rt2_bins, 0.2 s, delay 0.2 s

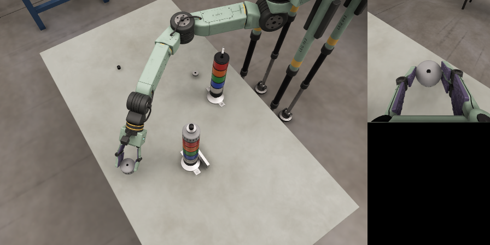R 1006 162 83, 56 43 -71, 61 -79 0, 56. Base. Camera 1010 578 1117, -24 -38 -89, -84 55 -1

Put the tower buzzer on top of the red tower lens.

0 95 124 148 129 129 149 152 128 128 128
